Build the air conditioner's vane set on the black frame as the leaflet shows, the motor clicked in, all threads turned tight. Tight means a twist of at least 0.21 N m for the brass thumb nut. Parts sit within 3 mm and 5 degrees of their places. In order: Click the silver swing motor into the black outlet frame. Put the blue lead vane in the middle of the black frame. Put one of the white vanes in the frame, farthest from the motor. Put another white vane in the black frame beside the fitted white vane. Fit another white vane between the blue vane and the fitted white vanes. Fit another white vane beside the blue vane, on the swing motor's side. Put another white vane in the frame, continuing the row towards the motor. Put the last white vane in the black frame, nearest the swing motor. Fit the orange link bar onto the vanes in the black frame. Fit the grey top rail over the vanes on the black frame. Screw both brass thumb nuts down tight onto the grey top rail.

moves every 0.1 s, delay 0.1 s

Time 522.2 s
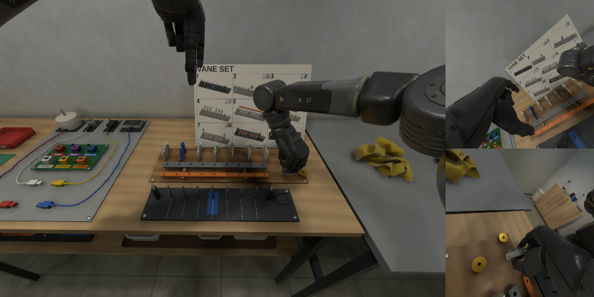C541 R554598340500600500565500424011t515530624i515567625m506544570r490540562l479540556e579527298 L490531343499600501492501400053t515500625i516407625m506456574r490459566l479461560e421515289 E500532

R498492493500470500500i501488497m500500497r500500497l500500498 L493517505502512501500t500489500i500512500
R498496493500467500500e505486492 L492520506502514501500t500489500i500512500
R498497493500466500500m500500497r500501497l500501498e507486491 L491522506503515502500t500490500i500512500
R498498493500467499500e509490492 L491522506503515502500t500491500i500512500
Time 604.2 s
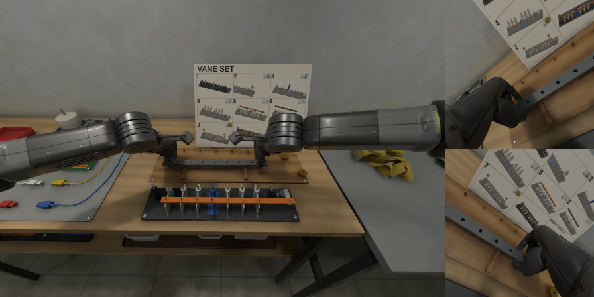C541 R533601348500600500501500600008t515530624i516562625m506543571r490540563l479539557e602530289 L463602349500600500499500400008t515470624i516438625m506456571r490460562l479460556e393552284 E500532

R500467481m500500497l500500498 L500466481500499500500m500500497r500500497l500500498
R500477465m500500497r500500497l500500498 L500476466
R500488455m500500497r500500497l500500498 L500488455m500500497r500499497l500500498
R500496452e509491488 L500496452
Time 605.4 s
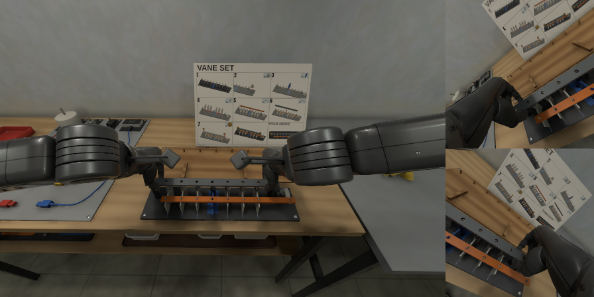C541 R533592319500600500501500600008t515530624i516562625m506545563r490542557l478541552e608523281 L462592320500600500500500400008t515470624i516438625m507455563r490458556l478458551e385548275 E500532

hold
hold
hold
L501500499500501500500
R501500499 L501501499
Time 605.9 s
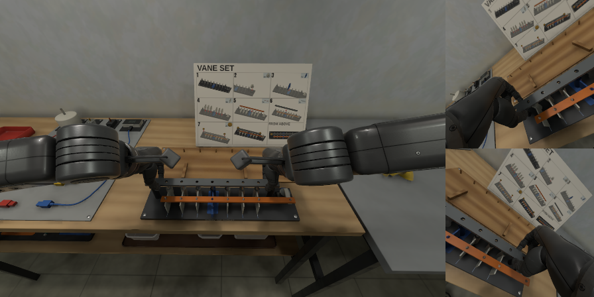C541 R533592319500600500501500600008t515530624i516562625m506545563r490542556l478542551e609523281 L462592320500600500499500400009t515470624i516438625m507455562r490457556l478458551e385548275 E500532

R501502499 L500502499
R500504499 L500503499e499499499
R500505499 L500504499
R500505499 L500504499
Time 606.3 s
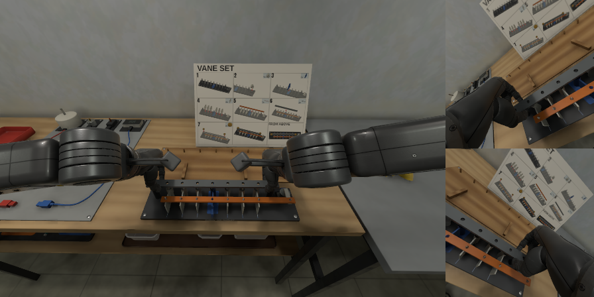C541 R533594319500600500501500600008t515530624i516562625m506545563r490542556l478542551e608524282 L462594320500600500499500400009t515470624i516438625m507455562r490457556l478458551e385548275 E500532

R500505499 L501505499
R500505499 L501505499
R501505499 L501505499
R501504499 L500505499
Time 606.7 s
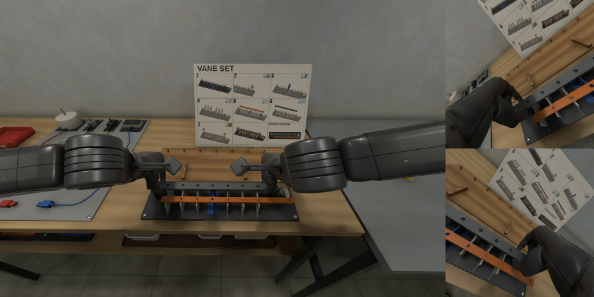C541 R533597319500600500501500600008t515530624i516562625m506545563r490542556l478542551e608525283 L462597320500600500499500400009t515470624i516438625m507455562r490457556l478458551e385549276 E500532

R500503499 L500503499
Lt502489497
hold
hold
R501499500t501507499i500494499 Lt501493498i500507498
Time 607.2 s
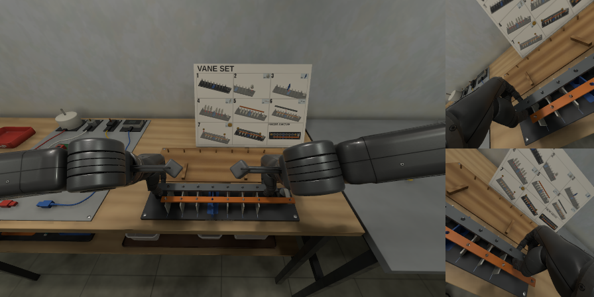C541 R533597319500600500501500600008t515530624i516562625m506545563r490542556l478542551e608526284 L462597320500600500499500400009t516470624i516438625m507455562r490457556l478458551e385550276 E500532

Rt500502500i500499500 L501498500t500498500i500502500
Rt500499500i500501500 Lt500501500i500499500
R500499499t500498500i501501500 L500499499t500501500i501499500
Rt500498500i500502500 Lt500502500i500498500
Rt500498500 Lt500502500i500497500
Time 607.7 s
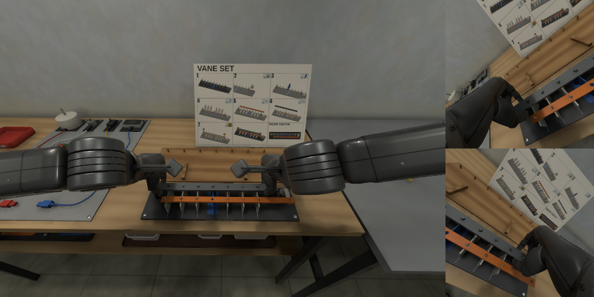C541 R533597319500600500501500600011t515528624i516564625m506544563r490542556l478542551e608526283 L462597320500600500499500400011t516472624i516436626m507455562r490457556l478458551e385550276 E500532

L500498499t500504500i500496500
R500494499t500498500i500502500m500499504r500500503l501498502 L501491499t500502500i500496500m500501503r500502502l500501502
R501488499t500499500i500501500m500499507r500499504l500499503 L502482500t500499500i500499500m500502507r500501504l500501503
R504483499t500494500i499506500m500499509l501498505 L513480504500502500500t499504500i499495500m500501508r500502507l501502506
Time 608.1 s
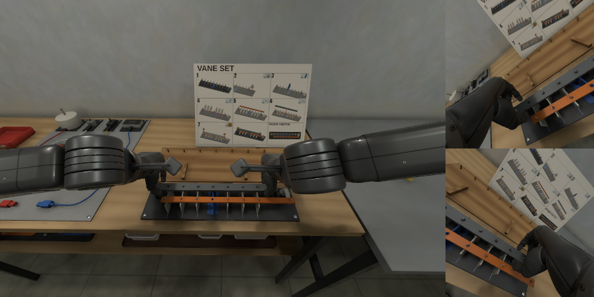C541 R533596319500600500501500600014t515527624i515566625m506544565r490542558l478541552e608526283 L463595320500600500499500400016t515475624i516432626m507456564r490458557l478459551e385549275 E500532

R509480499r500499506l500499503 L527484510500505500500m500501507l501501503
R519482500i500505500m500500504l501498504 L539490516500506500500m500500505r500501503e530490529
R529488501i500502500m500500502r500499505 L547496518500507500500t500502500m500500502r500500502l500500502e537492532
R535493501m500500502r500500502l501499503 L549499519501507500500m500500502r500500502l500500503e538496530
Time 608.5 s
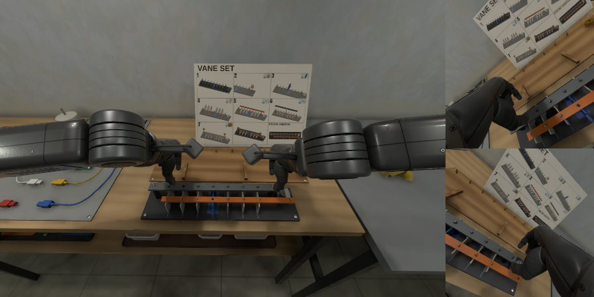C541 R539589319500600500501500600021t515521624i515572625m506543573r490541564l479539557e613524278 L475590325500600499492499400021t515479624i515428626m507457572r490459562l479460555e393545283 E500532

R537494500r500500502l500500502 L549500519501507500500e541499528
R537495500r500500501 L549501519500508500500r500500502e541500525
R536495500 L548499519500508499500l500500501e541500521
R536494501 L548499519501507499500e540501518
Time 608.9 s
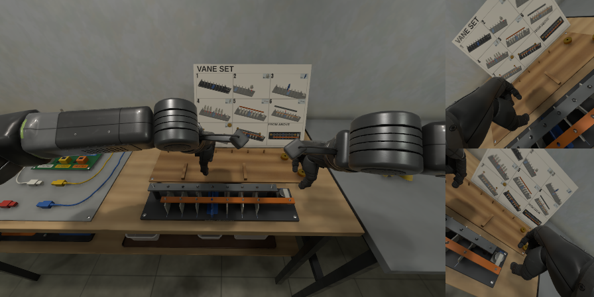C541 R556587320500600500501500600022t515521624i515573625m506543574r490540566l479539559e628531262 L499590335500600499479499402022t515479624i515428626m507457574r490459565l478460559e415544298 E500532

R536494500 L548499519501507499500r500501501e543502516
R536495500 L547499519501507500500l501501501e543502513
R536494501 L547499519501508499500e545503511
R536494501 L548499519501508499500e545504508
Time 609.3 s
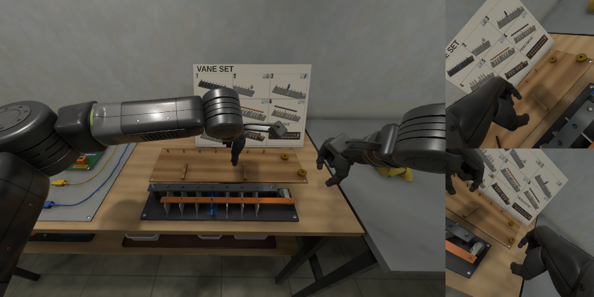C541 R570585321500600500501500600022t515521624i515573625m506543574r490540566l479539559e634537252 L517590343499600500470499405022t515479624i515428626m507457574r490460566l479461559e429544303 E500532

R536494501 L547500520501507499500e546503505
R535494500 L546499520501507499500
R535495500 L546499519501507500500
R534494501 L547499519501508499500
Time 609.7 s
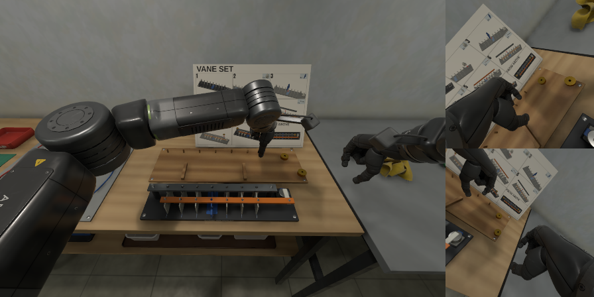C541 R586583321500600500501500600022t515521624i515573625m506543574r490540566l479539559e639545241 L538591352500600500459500409022t515479624i515428626m507457574r490460566l479461560e449546305 E500532

R533494501 L547499520501508499500
R529495500 L539506517501506499500
R523496500 L529515512501504499500
R516496500 L515519507501502500500
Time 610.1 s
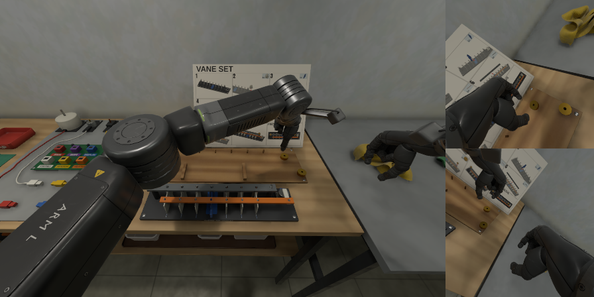C541 R601582322500600500501500600022t515521624i515573625m506543574r490540566l479539559e640552233 L558594360500600500450500414022t515479624i515427626m507457574r490460566l479461560e475551301 E500532

R511496500 L504517503501501500500
R506497499 L499511501
L498504500
R499499499
